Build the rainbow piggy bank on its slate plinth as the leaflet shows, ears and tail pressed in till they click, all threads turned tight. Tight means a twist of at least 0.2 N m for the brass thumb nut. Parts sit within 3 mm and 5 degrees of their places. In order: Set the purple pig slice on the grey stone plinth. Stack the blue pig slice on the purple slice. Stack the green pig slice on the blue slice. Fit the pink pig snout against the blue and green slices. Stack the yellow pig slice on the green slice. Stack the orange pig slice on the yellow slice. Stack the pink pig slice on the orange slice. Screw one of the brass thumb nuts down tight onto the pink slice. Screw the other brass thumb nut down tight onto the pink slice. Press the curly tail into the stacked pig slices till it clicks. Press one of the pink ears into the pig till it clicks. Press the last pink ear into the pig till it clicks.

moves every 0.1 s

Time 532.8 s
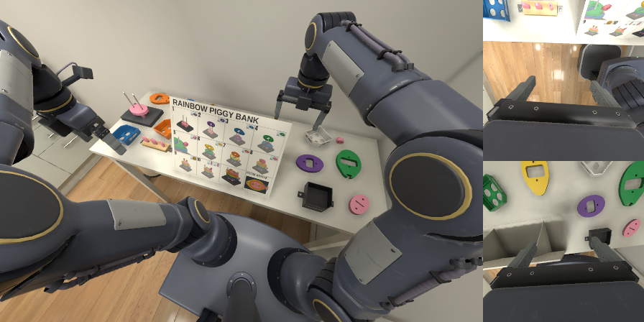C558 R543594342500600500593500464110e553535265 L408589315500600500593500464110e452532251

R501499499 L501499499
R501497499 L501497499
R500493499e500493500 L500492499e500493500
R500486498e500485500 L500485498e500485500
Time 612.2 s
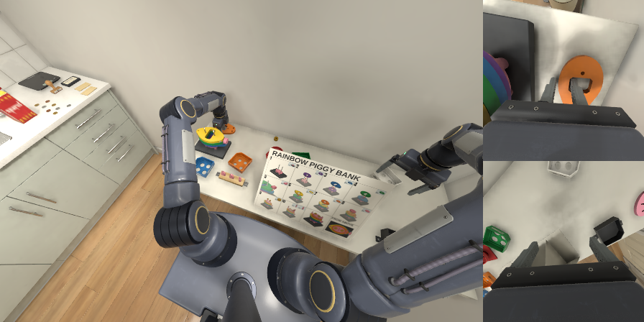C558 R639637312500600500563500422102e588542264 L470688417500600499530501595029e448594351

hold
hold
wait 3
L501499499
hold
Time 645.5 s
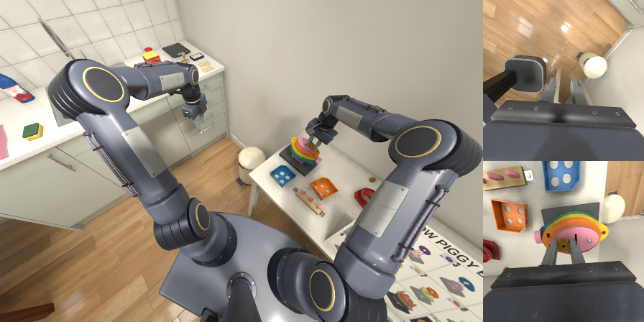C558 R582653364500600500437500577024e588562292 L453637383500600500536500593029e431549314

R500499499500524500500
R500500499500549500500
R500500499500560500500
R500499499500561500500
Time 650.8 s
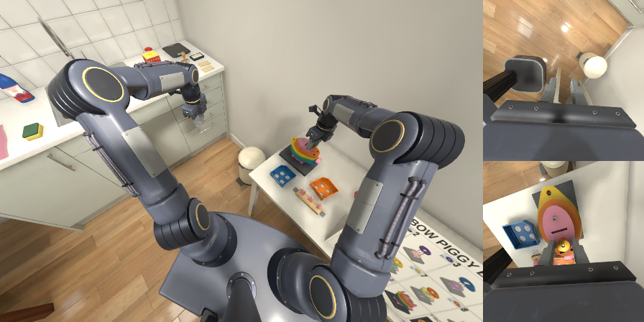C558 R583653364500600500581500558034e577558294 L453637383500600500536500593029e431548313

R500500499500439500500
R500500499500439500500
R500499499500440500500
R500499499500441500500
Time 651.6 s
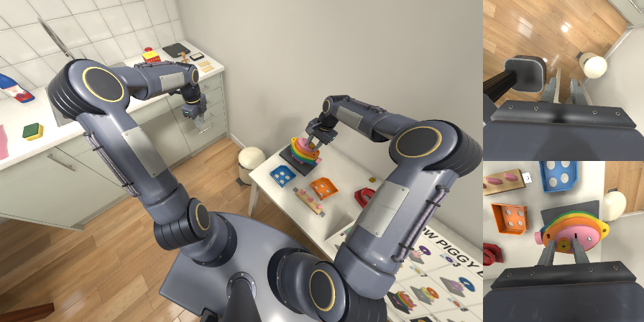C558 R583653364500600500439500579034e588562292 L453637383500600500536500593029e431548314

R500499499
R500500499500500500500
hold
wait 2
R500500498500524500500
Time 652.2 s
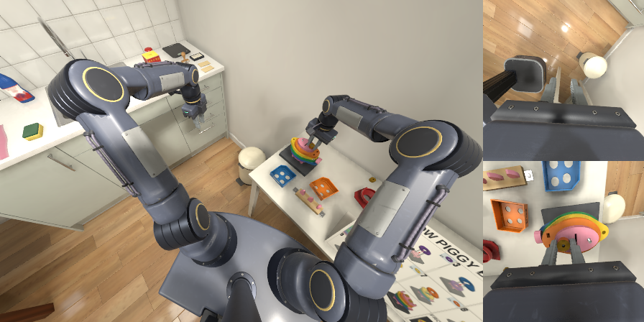C558 R583653364500600500437500578024e589562292 L453637383500600500536500593029e431548314

R500500498500548500500
R500500499500559500500
R500500499500560500500
R500500499500561500500
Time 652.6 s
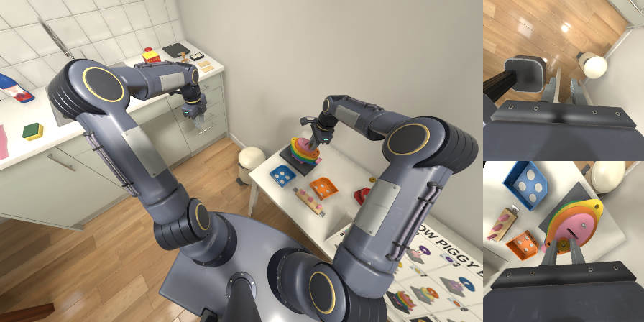C558 R583653364500600500509500600024e583560293 L453637383500600500536500593029e431548314

R500500499500560500500e482496504
R500500499500560500500
R500500499500559500500
R500500499500561500500
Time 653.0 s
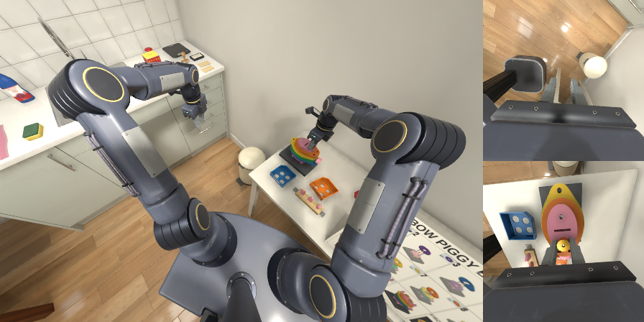C558 R583653364500600500575500566024e576559294 L453637383500600500536500593029e431549314

R500500499500560500500
R500500499500560500500
R501500499500560500500
R501500499500559500500
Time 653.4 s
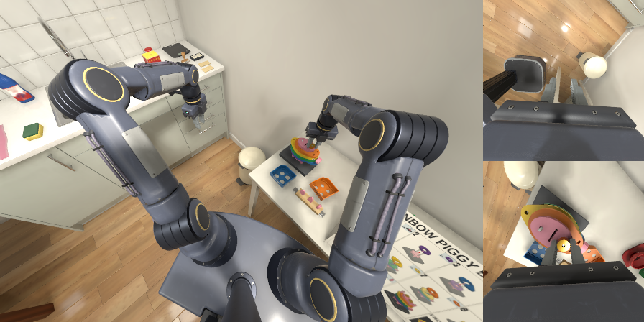C558 R583653364500600500597500474024e570558296 L453637383500600500536500593029e431549314

R501500499500560500500e479502505
R501500499500561500500
R501500499500560500500
R501500499500561500500
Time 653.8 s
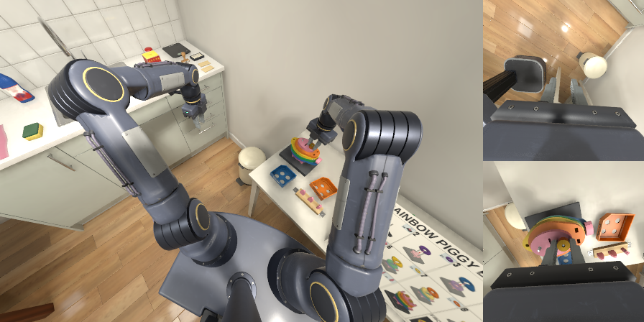C558 R583653364499600500542500409024e562558297 L453637383500600500536500593029e431549314

R501500499500560499500
R501500499500560500500
R501500499500560500500
R501500499500561500500
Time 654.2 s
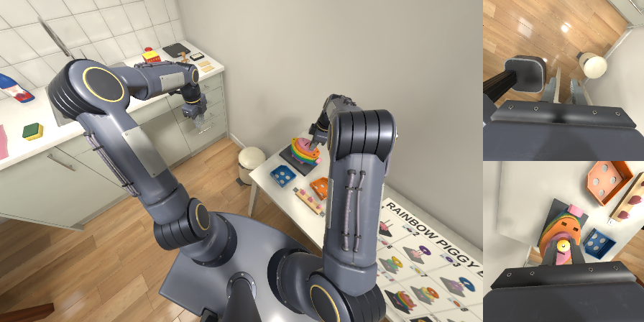C558 R583653364499600500468500405024e555560299 L453637383500600500536500593029e431548314

R501500499500560500500
R501500499500561500500
R501500498500557500510
R501500498500536500500e488509505
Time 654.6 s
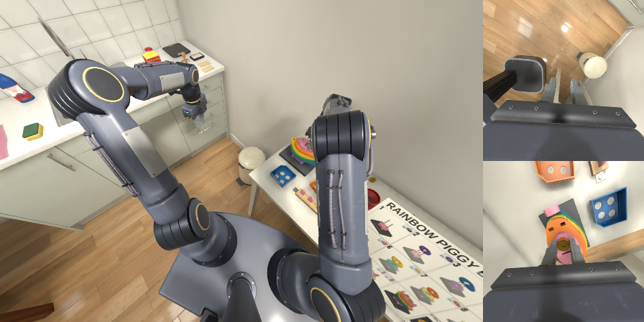C558 R583653364500600501404500473024e548563300 L453637383500600500536500593029e431548314

hold
hold
hold
R500499499500500500500
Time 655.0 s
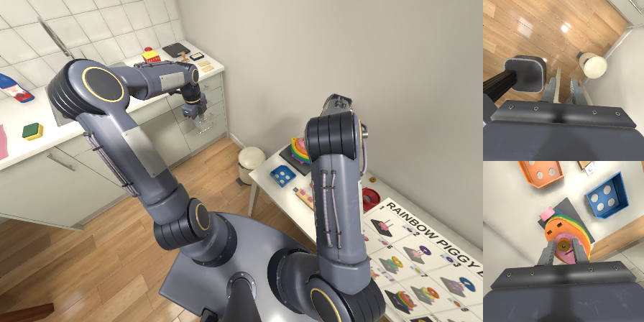C558 R583653364500600500401500484034e546564301 L453637383500600500536500593029e431548313

hold
hold
hold
R501500499500476500500
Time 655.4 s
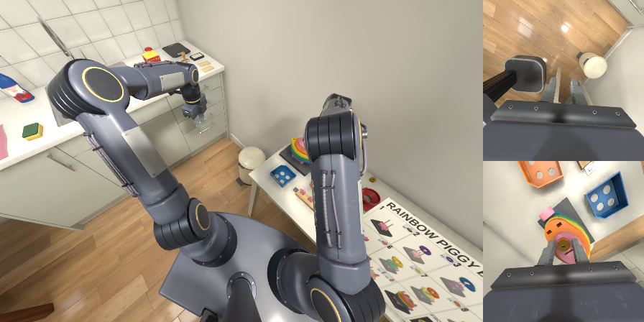C558 R583653364500600500401500484034e546564301 L453637383500600500536500593029e431548313

R501500499500451500500
R501499499500441500500
R501499498500441500500
R500499498500441500500
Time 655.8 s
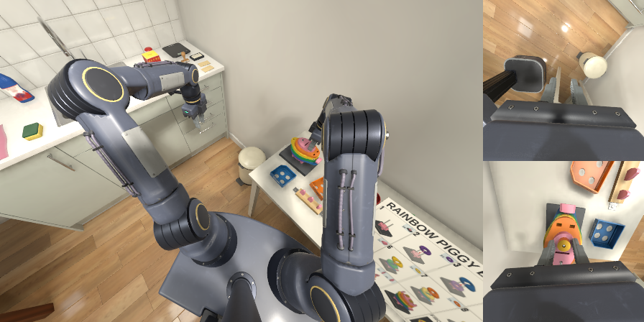C558 R583653364500600500440500420034e553561299 L453637383500600500536500593029e431548313

R500499498500440500500
R500499499500439500500
R501499499500439500500
R501499499500439500500
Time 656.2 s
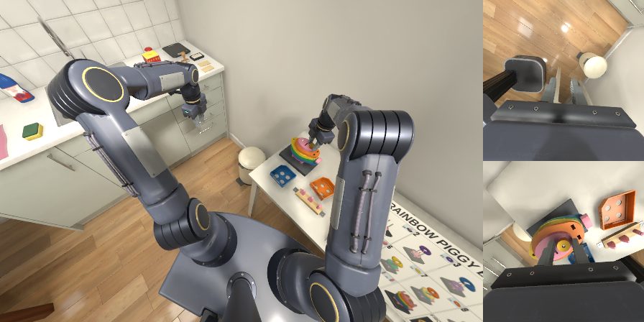C558 R583653364500600500534500406034e560559297 L453637383500600500536500593029e431548313

R500499498500439500500e516499498
R500500498500441500500
R500500498500440500500
R501499499500441500500
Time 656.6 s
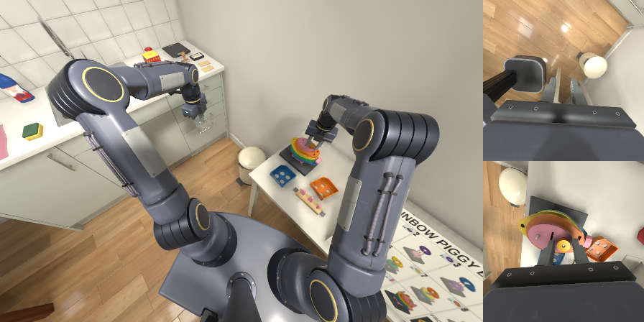C558 R582653364500600500594500465034e567558296 L453637383500600500536500593029e431548313

R501499499500439500500
R501499499500440500500
R500499499500440500500
R500499498500439500500
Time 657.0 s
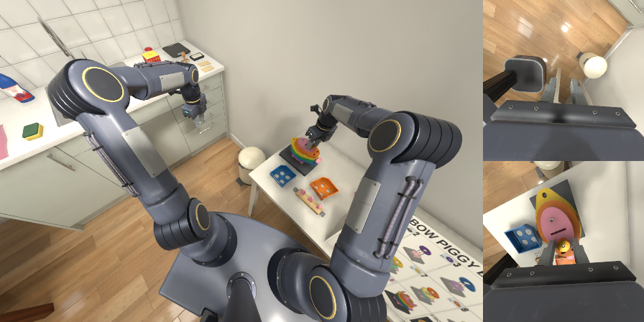C558 R582653364500600500587500550034e575558294 L453637383500600500536500593029e431548313

R501500498500441500500
R501500498500441500500e513504499
R500499499500440500500
R500499499500441500500
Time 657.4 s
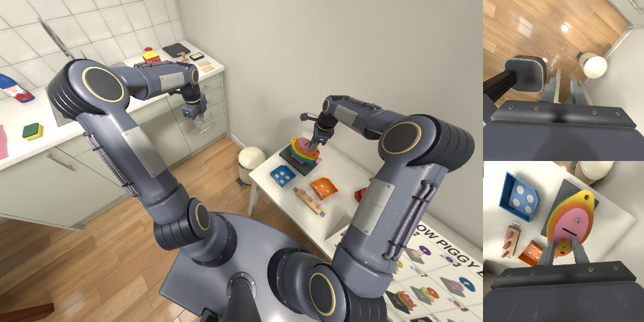C558 R582653364500600500528500596034e581560293 L453637383500600500536500593029e431548313

R501499499500441500500
R501500499500439500500
R500500499500443500466
R500500499500464500500
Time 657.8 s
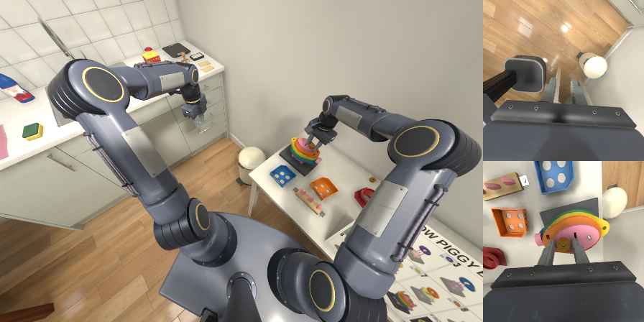C558 R583653364500600500446500584034e588562293 L453637383500600500536500593029e431548313

hold
R500499498500498500500
hold
hold
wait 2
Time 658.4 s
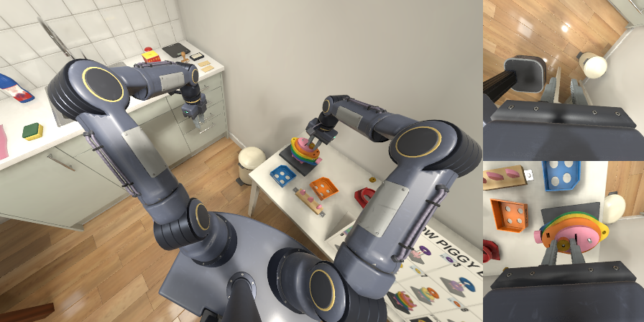C558 R583653364500600500437501578024e588562292 L453637383500600500536500593029e431548313

R500499498501524500500
R500499498501549500500
R500499498500560500500
R500499498500561501500
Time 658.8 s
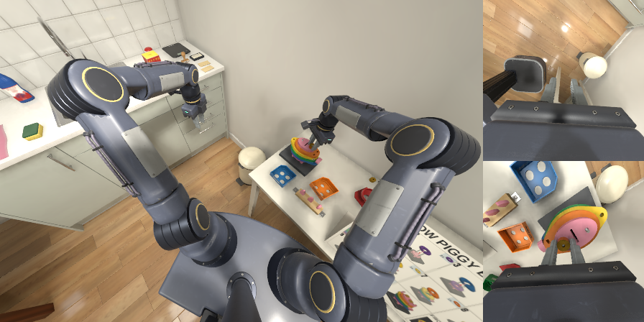C558 R583653364500600500487500599024e585561293 L453637383500600500536500593029e431548313

R500499499500561500500
R500499499500560500500
R500499499500560500500
R500499499500560500500e481497505
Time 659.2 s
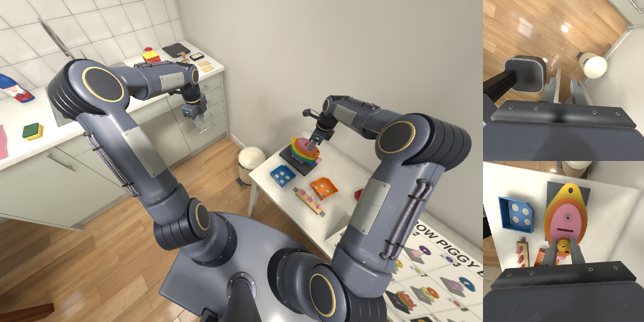C558 R583653364500600500567500574024e579559294 L453637383500600500536500593029e431548314

R500499499500561500500
R500499500500561500500
R500499500500559500500
R500499500500559500500
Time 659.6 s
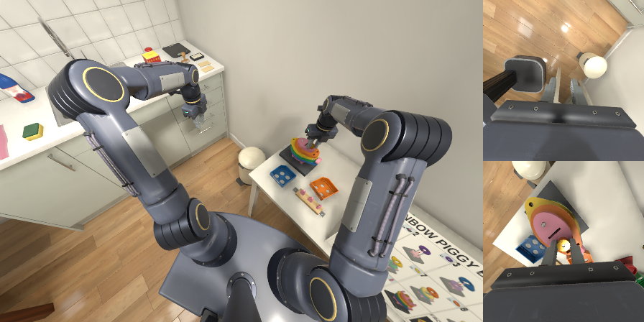C558 R583654364500600499600500495024e571558295 L453637383500600500536500593029e431549314

R501499500500559500500
R501499500500560500500
R501499500500560500500
R501499500500561499500
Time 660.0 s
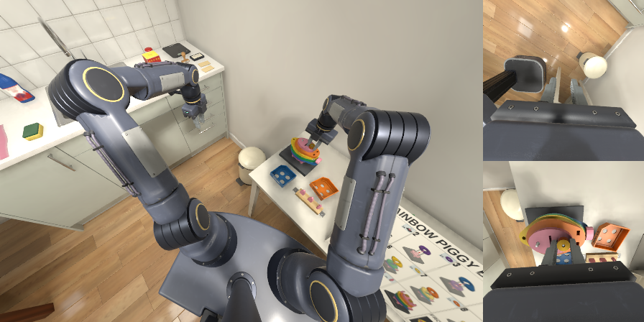C558 R582654364499600500560500420024e564558297 L453637383500600500536500593029e431549314

R501499499500560499500e478505506
R501499499500560499500
R502499499500560499500
R502499499500561500500
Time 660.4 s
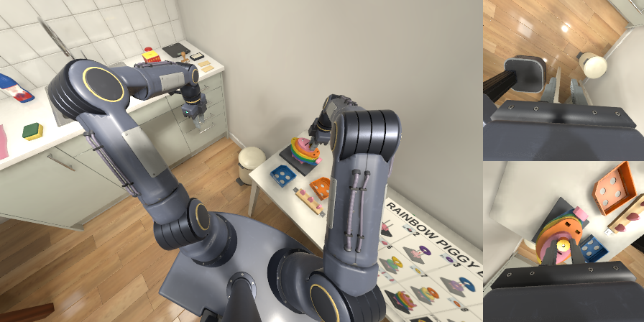C558 R582653364500600500489500401024e556560298 L453637383500600500536500593029e431548313

R502499499500560500500
R501499498500561500500
R501499498500560500500
R501499498500557500510
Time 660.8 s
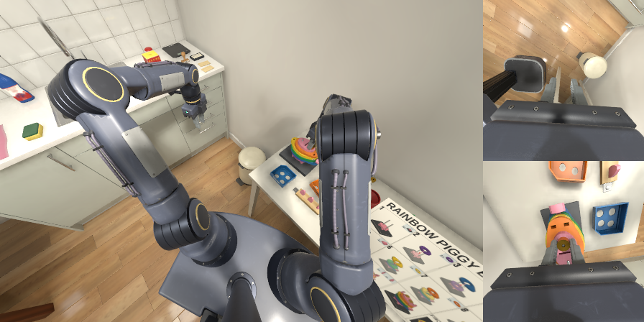C558 R582654364500600500417500445024e549562300 L453637383500600500536500593029e431548313

R501499498500535500500
R501499498500514500500
hold
hold
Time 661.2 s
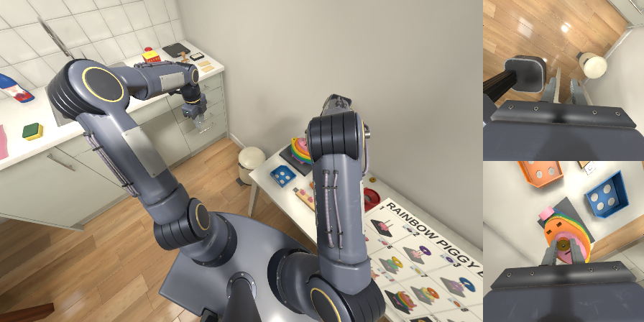C558 R583654364500600500401500485024e547564301 L453637383500600500536500593029e431548313

hold
hold
hold
hold
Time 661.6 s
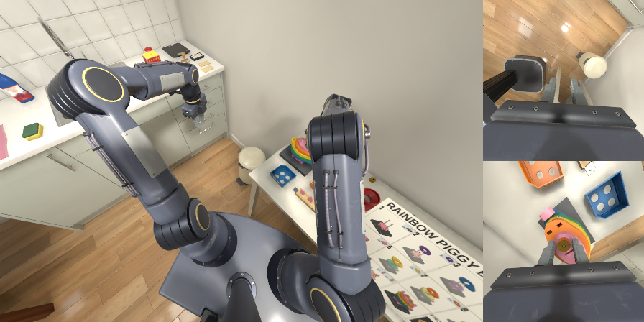C558 R583653364500600500401500484034e547564301 L453637383500600500536500593029e431548313

hold
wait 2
R500500499500476500500e504500501
R500499499500452500500
R501499498500440500500
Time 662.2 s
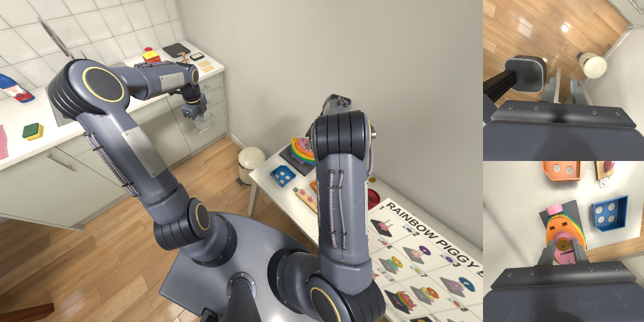C558 R583654364500600500417500444034e549563300 L453637383500600500536500593029e431548313

R501499498500439500500
R501499499500439500500
R501499499500440500500
R500499499500439500500
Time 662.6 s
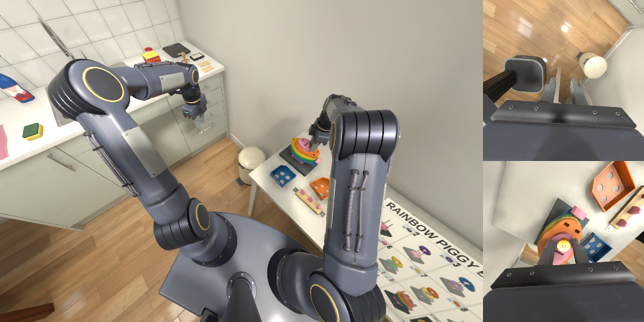C558 R583654364500600500490500401034e557560299 L453637383500600500536500593029e431548314

R500500498500440500500
R501499498500439500500
R501500498500441500500
R500499499500440500500e515500497
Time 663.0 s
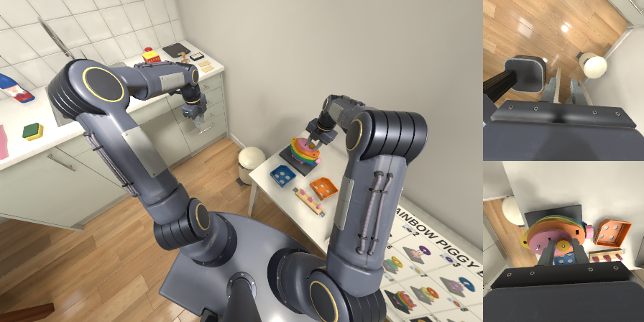C558 R583654364500600500569500428034e564558297 L453637383500600500536500593029e431548314

R500500499500439500500
R501499499500439500500
R501499499500441500500
R500499498500439500500
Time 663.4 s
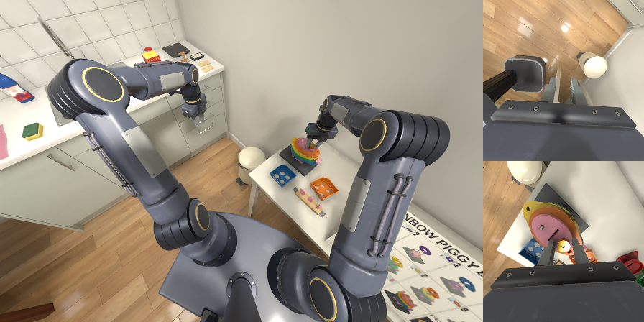C558 R583653364500600500600500508034e571558295 L453637383500600500536500593029e431548313

R500499498500439500500
R501499498500441500500
R501500499500441500500
R500500499500440500500
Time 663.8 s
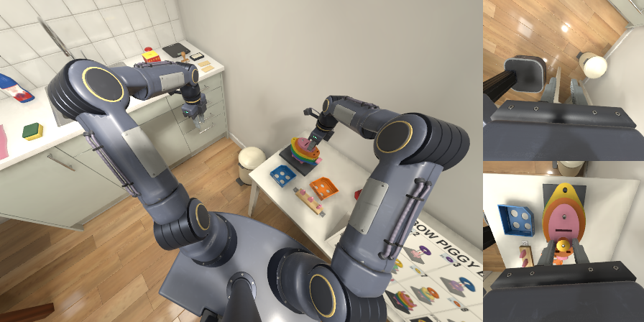C558 R583654364500600500559500581034e579559294 L453637383500600500536500593029e431548313

R500499499500439500500
R500499499500439500500e513505499
R501499499500440500500
R500500498500440500500
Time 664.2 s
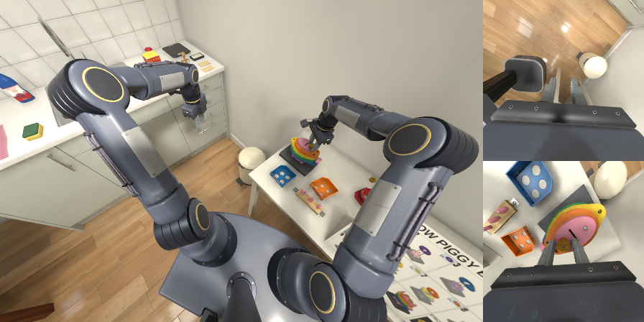C558 R583653364500600500475500597034e585561293 L453637383500600500536500593029e431548313

R501500498500444500466
R500499499500464500500
R500499499500486500500
hold
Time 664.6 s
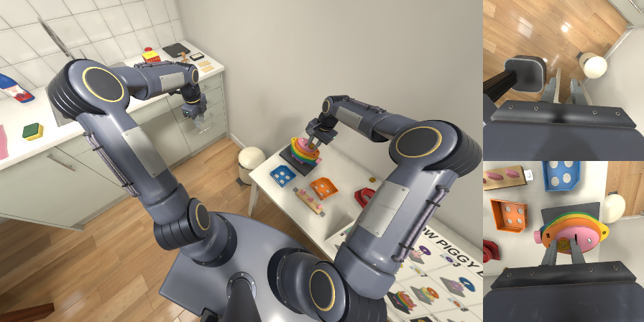C558 R583653364500600500437500577024e588562292 L453637383500600500536500593029e431548313

hold
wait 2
R500500498500523500500
R500500498500546500500
R500500498500556500500
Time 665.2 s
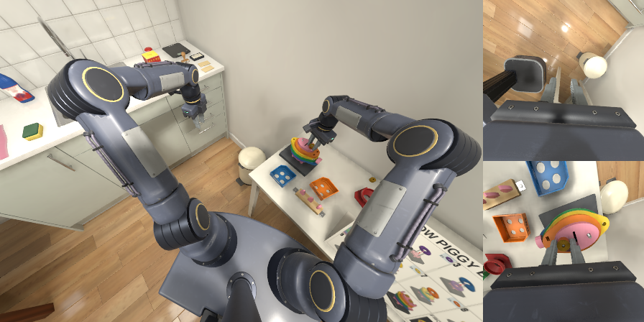C558 R583653364500600500465500593024e586561293 L453637383500600500536500593029e431548313

R500500499500556500500
R500500499500557500500
R500500499501556500500
R500500499501556500500
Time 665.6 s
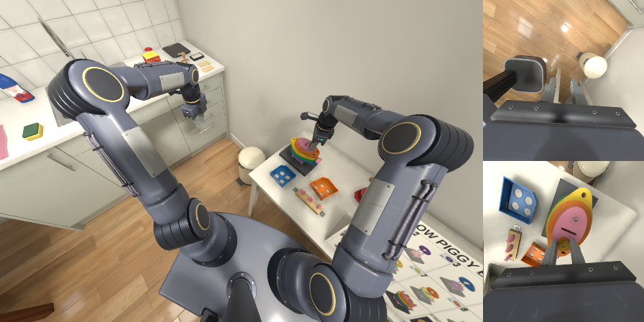C558 R583654364500600500535500594024e581560294 L453637383500600500536500593029e431548314

R500500499500557500500e482497504
R500500499500557500500
R500500499500557500500
R500500499500556500500
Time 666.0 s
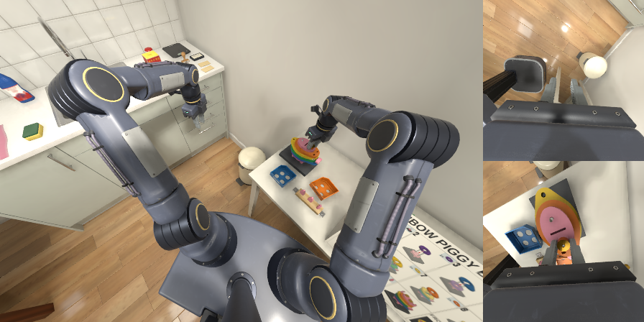C558 R583654364500600500596500528024e574558295 L453637383500600500536500593029e431549314

R500500499500557500500
R501500499500557500500
R501500499500556500500
R501500499500556500500
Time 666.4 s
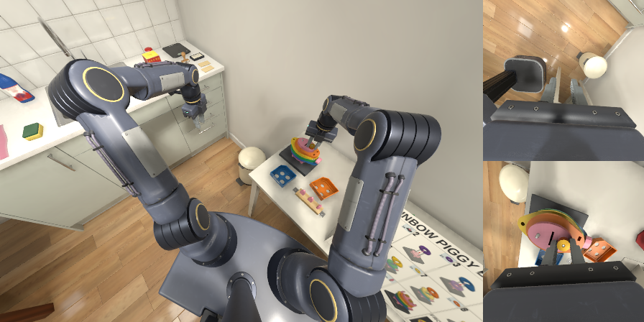C558 R583654364500600500591500458024e568558296 L453637383500600500536500593029e431549314

R501500499500557500500
R501500499500556500500e480504506
R501500499500557500500
R501500499500556500500
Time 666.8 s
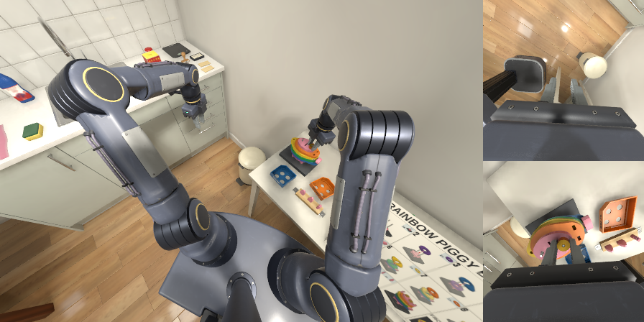C558 R583654364499600500520500402024e560559298 L453637383500600500536500593029e431549314

R501500499500556500500
R501500499500557500500
R501500499500558500500
R501500499499558500500
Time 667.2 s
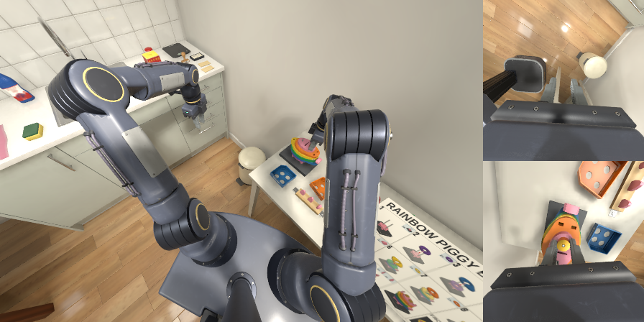C558 R583654364500600500443500418024e553561299 L453637383500600500536500593029e431548314

R501500498499554500500
R501500498500535500500
hold
hold
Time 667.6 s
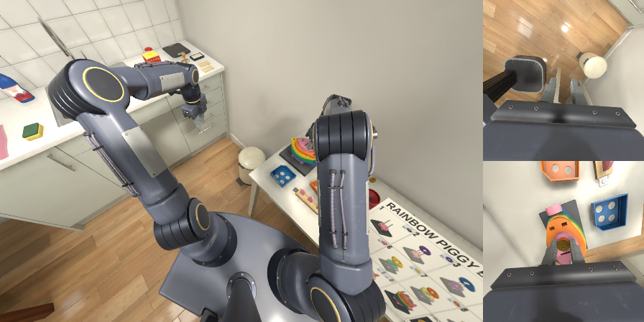C558 R583654364500600500410500456024e549563300 L453637383500600500536500593029e431548313

hold
R501500499500501500510
hold
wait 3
R500499498500501500500
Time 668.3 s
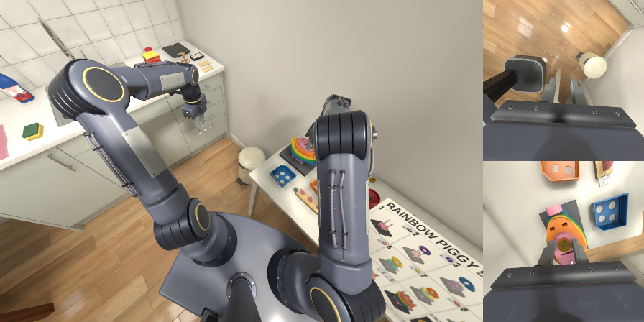C558 R583654364500600500410500456034e549563301 L453637383500600500536500593029e431548314

hold
hold
hold
R506481497499497499500
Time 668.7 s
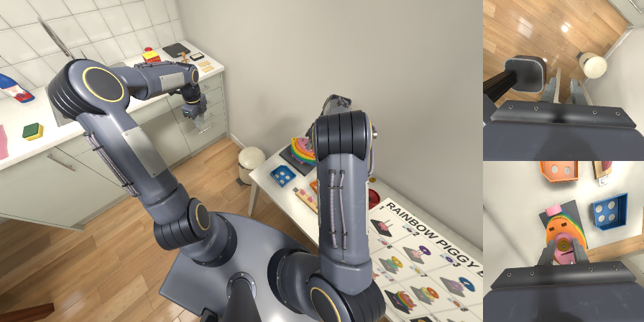C558 R583654364500600500410500457034e549563300 L453637383500600500536500593029e431548314

R513465494498492499500
R528466488496482498500
R543481483494473496500
R551499481494468494500e521502502
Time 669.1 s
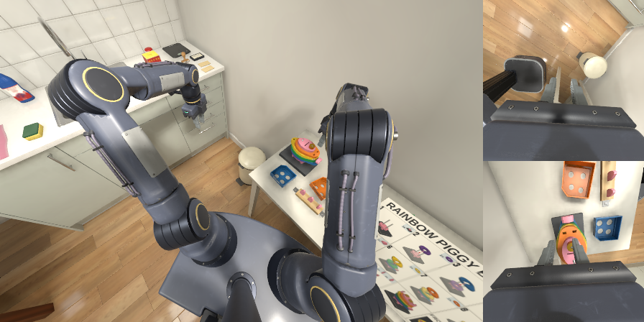C558 R591643361503600496419500441034e555559298 L453637383500600500536500593029e431548314

R551511481494468494500e518505503
R550518481495468493500
R552521481496467492500
R552523482497468492500
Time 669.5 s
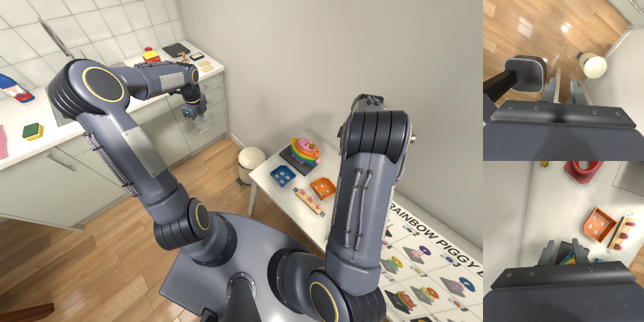C558 R614649353517598493460500408034e563560298 L453637383500600500536500593029e431548313

R553523482497468491500
R552522483499467491500
R550521484500468491500
R552522484501467491500
